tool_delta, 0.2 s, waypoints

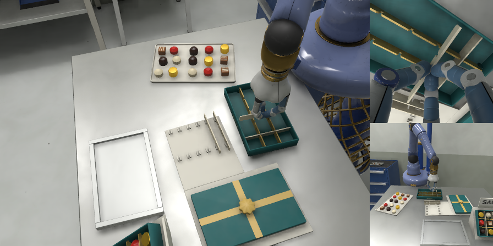R 164 699 520, -2 100 1, 24 1 -97, 0, tips 0 -9 147, 6 4 146, -6 4 146. Camera 1657, -5 82 58, 100 6 0

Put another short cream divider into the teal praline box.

R502500507503490500500t500514493i487487490m512490490
